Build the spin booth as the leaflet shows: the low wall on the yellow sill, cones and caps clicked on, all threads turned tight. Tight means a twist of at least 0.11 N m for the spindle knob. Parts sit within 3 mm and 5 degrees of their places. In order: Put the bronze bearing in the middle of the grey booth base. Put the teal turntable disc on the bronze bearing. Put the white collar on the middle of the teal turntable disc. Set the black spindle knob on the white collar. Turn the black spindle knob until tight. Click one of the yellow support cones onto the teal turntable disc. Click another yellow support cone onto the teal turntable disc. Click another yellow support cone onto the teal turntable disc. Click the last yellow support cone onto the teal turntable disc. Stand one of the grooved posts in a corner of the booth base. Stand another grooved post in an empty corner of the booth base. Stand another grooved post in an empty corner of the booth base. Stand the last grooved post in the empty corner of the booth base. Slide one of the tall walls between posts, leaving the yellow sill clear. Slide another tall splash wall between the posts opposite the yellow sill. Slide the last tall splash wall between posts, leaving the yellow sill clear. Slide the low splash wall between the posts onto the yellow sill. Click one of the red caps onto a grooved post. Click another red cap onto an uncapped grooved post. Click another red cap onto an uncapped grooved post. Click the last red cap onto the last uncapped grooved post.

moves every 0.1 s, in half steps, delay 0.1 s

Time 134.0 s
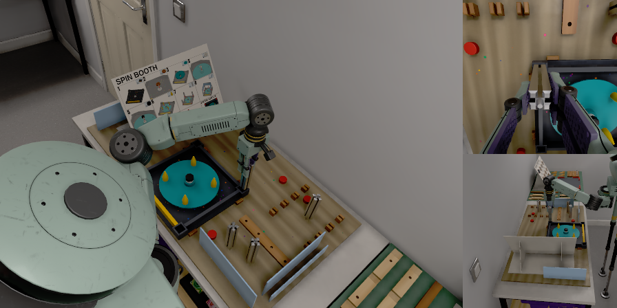C548 R531716433500600500424500435023e447677409

hold
hold
hold
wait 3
R499508498
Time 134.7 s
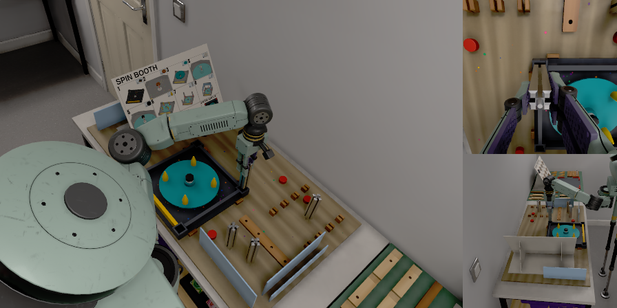C548 R530716434500600500425500434023e447677409

R499518498
R500522500
R500518500500498500500
R500514500
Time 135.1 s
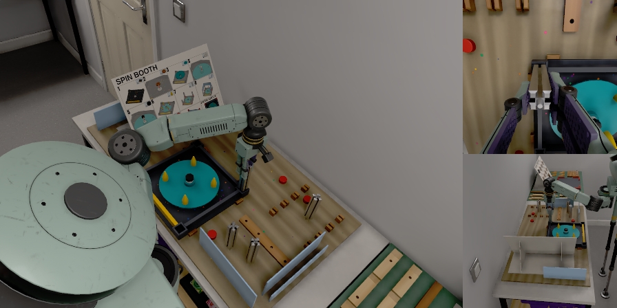C548 R530719434500600500425500434023e446678410

R498514501
R500518500
R500520500
R500518500
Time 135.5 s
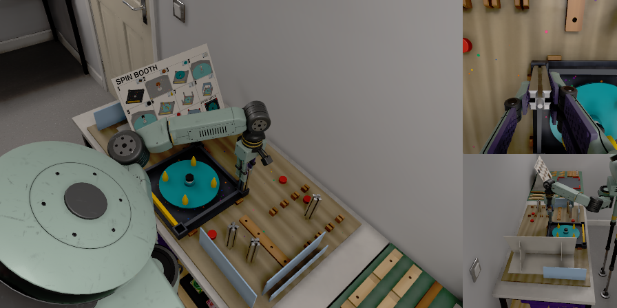C548 R530723434500600500425500434023e445680410

R500514500
R500508500
hold
hold
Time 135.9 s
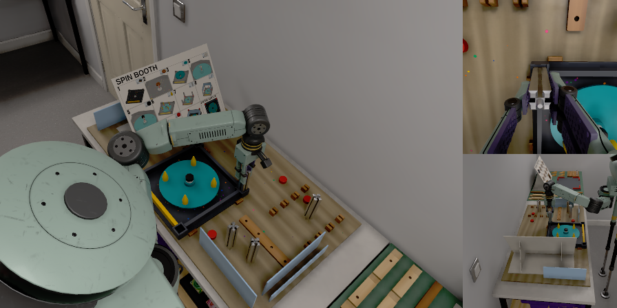C548 R530725434500600500425500434023e445681410

R500502500500500500514
hold
hold
hold
hold
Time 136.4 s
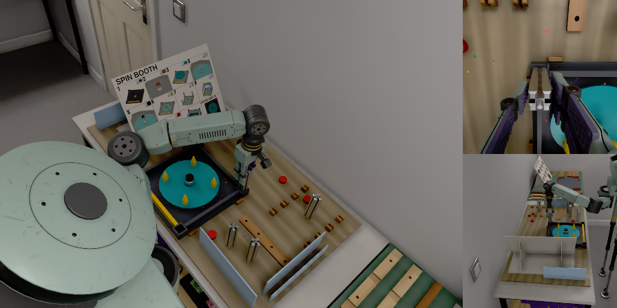C548 R530726434500600500425500434035e445682410

hold
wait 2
R500478500
R500456500
R500442500
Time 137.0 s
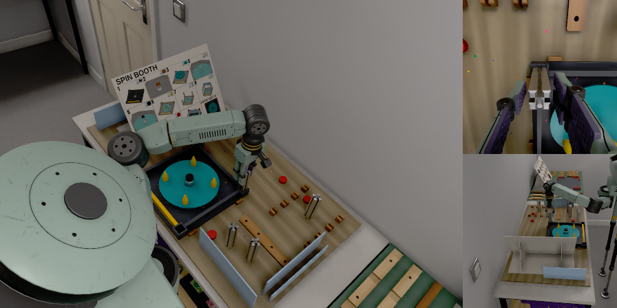C548 R530724434500600500425500434038e445681410

R502436499500502500503
R515442493500506500500
R532452488500510500500
R559470480501518502500
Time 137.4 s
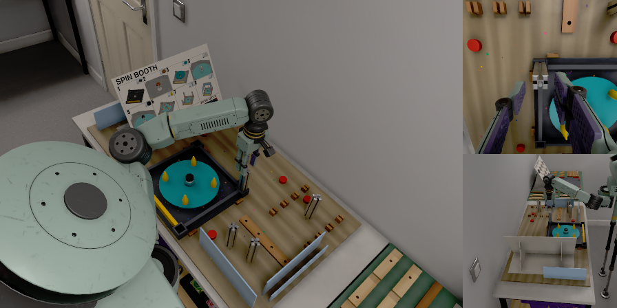C548 R531711433500600500424500435041e448675409

R586482472500526500500
R602494468500530500500
R607500465500532500500
R606500463502532499500
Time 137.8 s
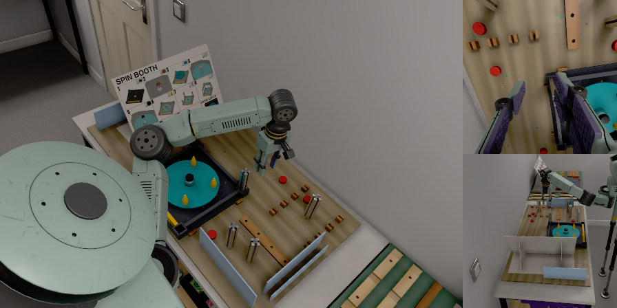C548 R548707428500600500414499449041e464673411

R608500463502532499500
R607500465499532498500
R605502466499530498500
R595508468501528497500
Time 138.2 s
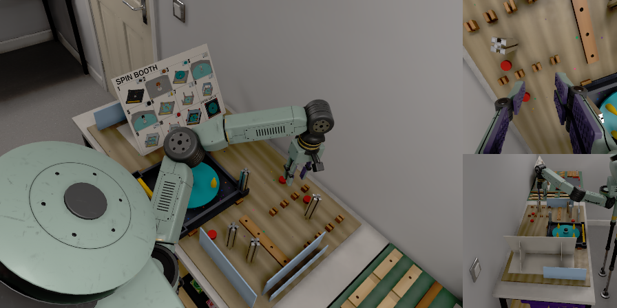C548 R570706420499600500404499471041e486674410

R578516474502524499500
R550522484501516497500
R525524493501508497500
R508516499
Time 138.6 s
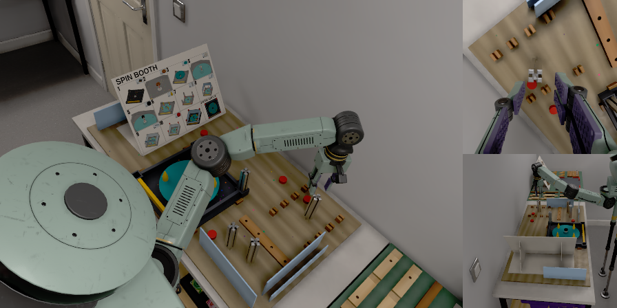C548 R587709414499600500401499487041e502676407

R502506499
hold
hold
hold
hold
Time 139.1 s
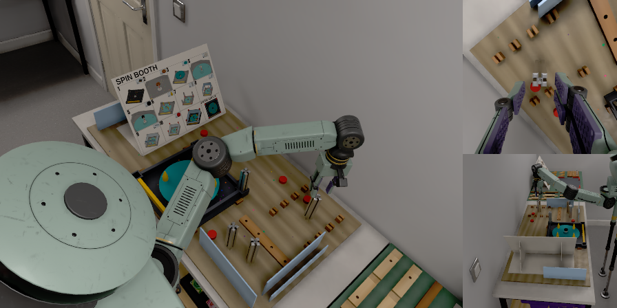C548 R588711414500600500401500489041e502677407

R500520500500502500500
R501540502500504500500
R501558502
R500564500
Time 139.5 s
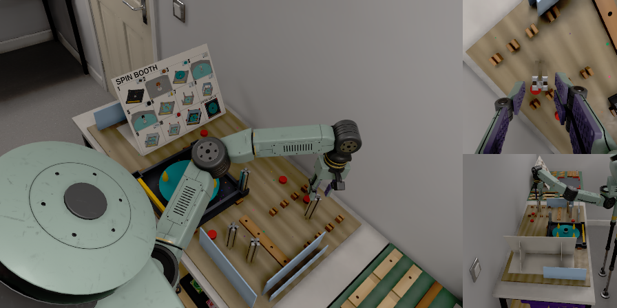C548 R588717414500600500400500490041e501679408

R500554500
R500538500
R500516500
hold
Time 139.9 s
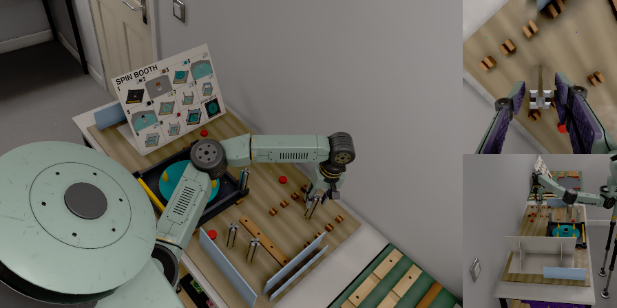C548 R588727414500600500400500490041e500684411

hold
R500500500500500500471
hold
hold
hold
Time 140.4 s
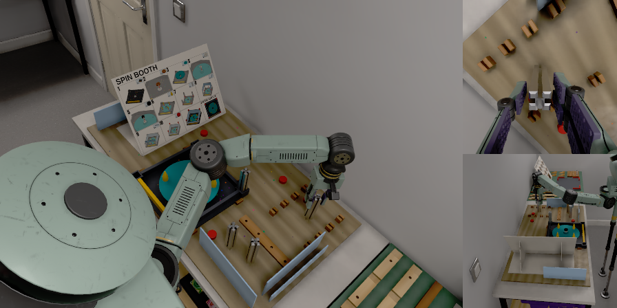C548 R588727414500600500400500490033e499684411

hold
hold
hold
hold
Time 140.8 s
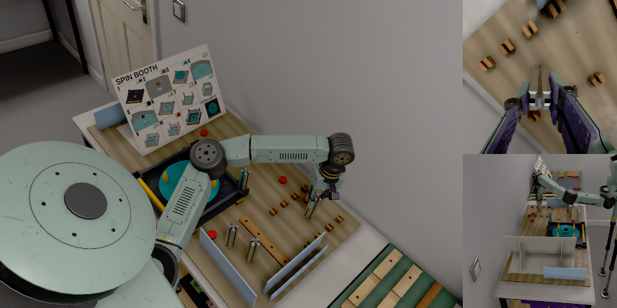C548 R588727414500600500400500490023e499684411

R500488500
R498472501
R492452506
R480442513500496500500
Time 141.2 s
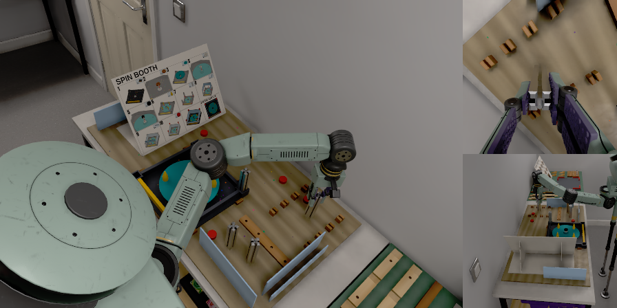C548 R588724414500600500400500490023e500683411

R458446528500490500500
R437460541500488500500
R421474553500486500500
R413486556498486501500
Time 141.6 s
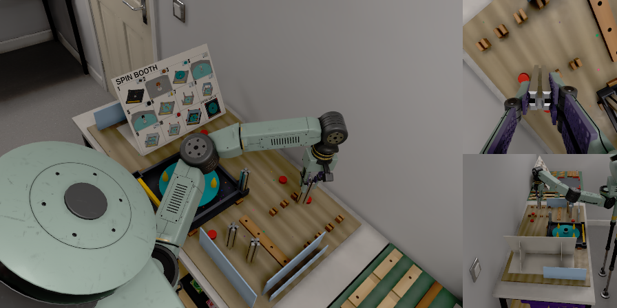C548 R578714421500600500401501484023e493678411

R412492559498484501500
R412496559501484502500e425494505
R414498558501484502500e430494501
R412496557500484500500
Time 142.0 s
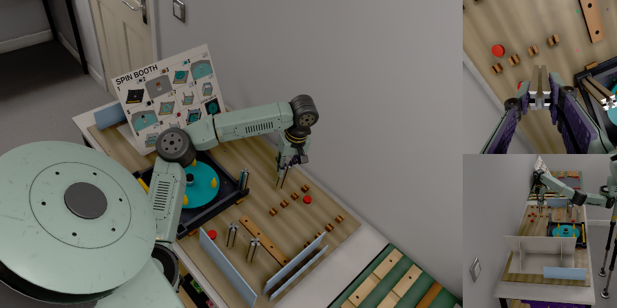C548 R559712434500600500404500472023e477678413

R411496560500484500500
R412496559500486500500
R412498559501486502500
R411498560501484502500
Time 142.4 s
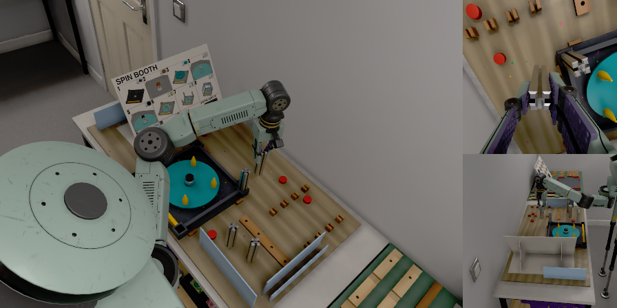C548 R540712446501600500408501462023e462678413

R412498557500484500500
R412498557500484500500
R412496559500484500500
R412496559501484502500
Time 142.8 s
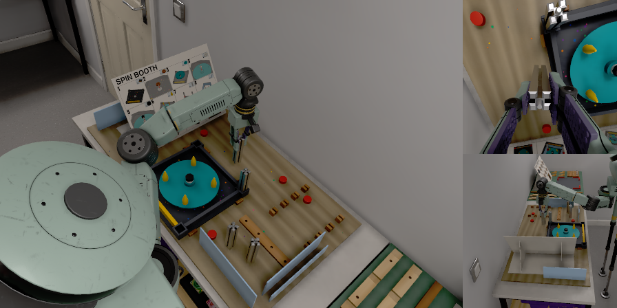C548 R521711459501600500413501451023e451679411

R413498556501486502500
R413498556501486502500
R412496559500484500500
R416498557500484500500
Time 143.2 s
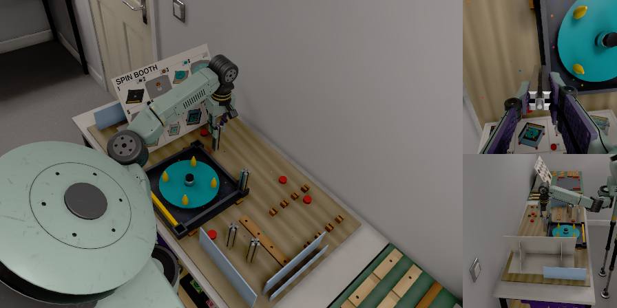C548 R503711472500600500419500442023e445680410

R425506549503486501500
R443514539503490501500
R463520525501492502500
R480522513
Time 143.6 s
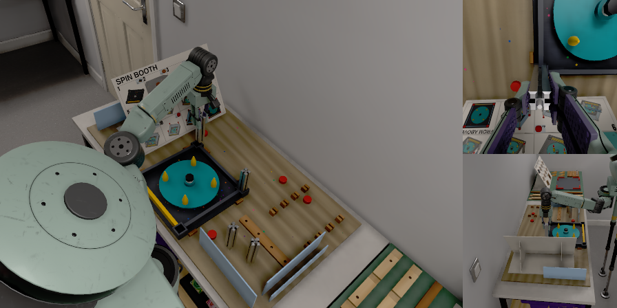C548 R488713482501600500425501434023e442681409

R494514505
R498504501502500499500
hold
hold
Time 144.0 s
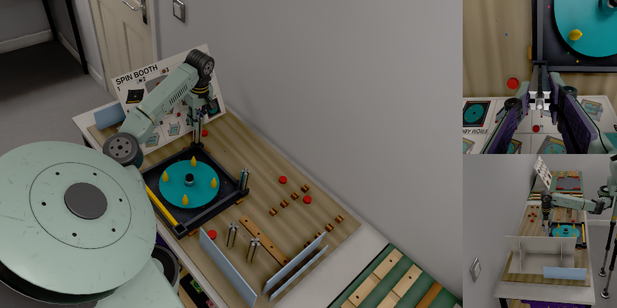C548 R487715483500600501425501433023e441683410

R502508499
R502518499
R500522500
R500518500
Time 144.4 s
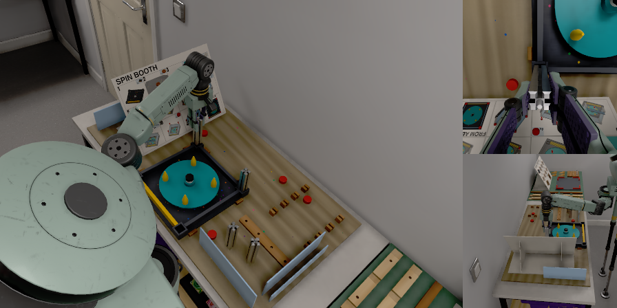C548 R487718483500600501425501433023e440684410

R500514500
R500514500
R500516500
R500518500
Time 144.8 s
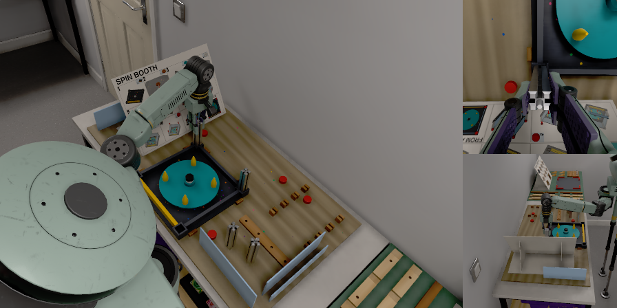C548 R487722483500600501425501433023e439685410

R500518500
R500516500
R500510500
hold
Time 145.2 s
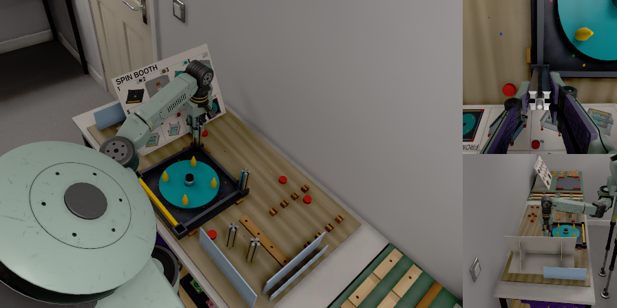C548 R487725483500600501425501433023e438687410

hold
R500500500500500500514
hold
hold
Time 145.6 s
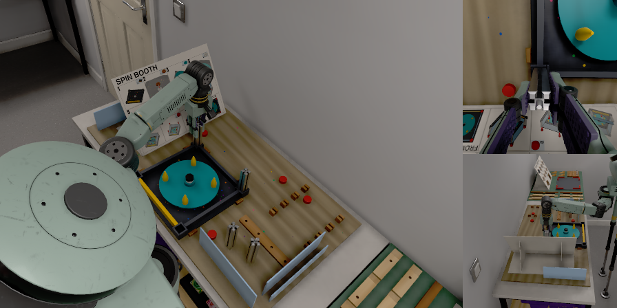C548 R487725483500600501425501433027e438688410

hold
hold
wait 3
R500480500
R500460500
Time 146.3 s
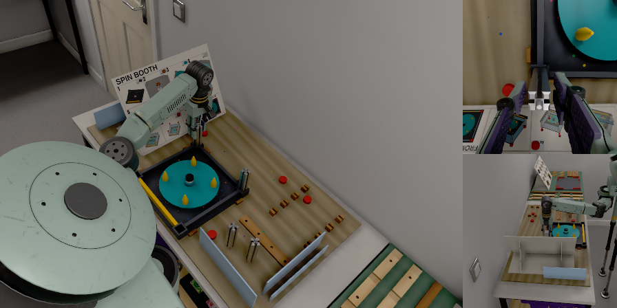C548 R487725483500600501425501433038e438688410

R500442500
R499438498
R501446488498502501500
R505460476498506501500
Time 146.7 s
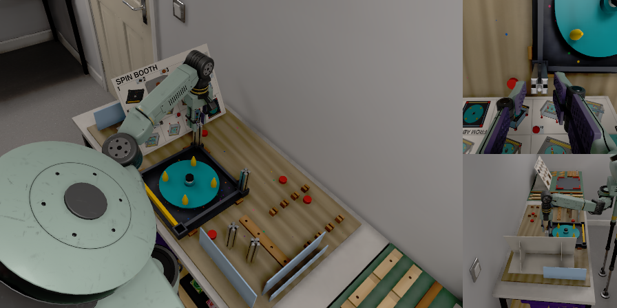C548 R487715483500600501425501433038e441682409

R507484453500512500500
R511506427500518500500
R512522409500522500500
R514532399500524500500
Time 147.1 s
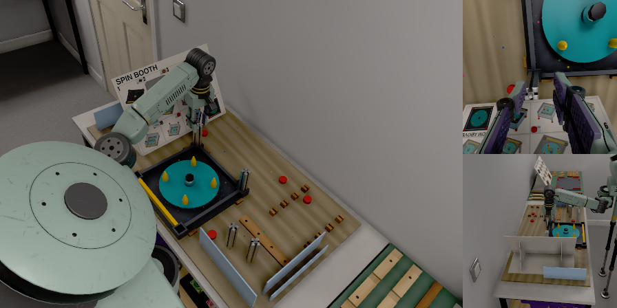C548 R488710473500600501420501440038e435680406

R513536398497524499500
R516536399497524499500
R515530410497520499500
R512526424497518499500
